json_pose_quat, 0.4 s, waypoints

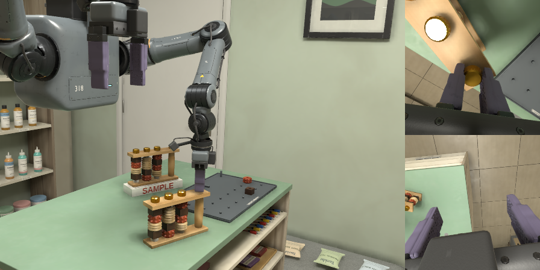R 511 -428 515, 0 0 -100, 0 -100 0, 94. L 421 99 151, 0 0 -100, -36 93 0, 25. Base. Camera 926 -977 563, -41 89 -20, 90 43 4
{"right": {"position": [0.511, -0.428, 0.515], "rotation": [0.000, 1.000, 0.000, 0.000], "gripper": 0.094}, "left": {"position": [0.421, 0.099, 0.151], "rotation": [0.000, 0.185, -0.983, 0.000], "gripper": 0.025}, "base": [0.000, 0.000, 0.000]}

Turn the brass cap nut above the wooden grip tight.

{"left": {"rotation": [0.000, 0.168, -0.986, 0.000], "gripper": 0.040}}
